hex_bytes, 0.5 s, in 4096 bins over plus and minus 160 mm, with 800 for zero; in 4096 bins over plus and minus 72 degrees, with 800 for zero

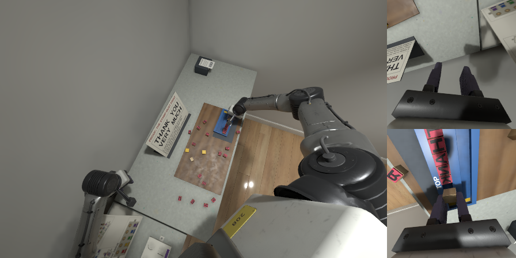R 259 892 437, -14 99 6, -90 -16 41, 23. L -299 669 7, 0 100 0, -77 0 -64, 40. Base. Head -40 69. Camera 966, 0 93 36, 100 0 0

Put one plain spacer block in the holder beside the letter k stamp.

8197DA8E2800800800FFF800800800800800800923800800800800800
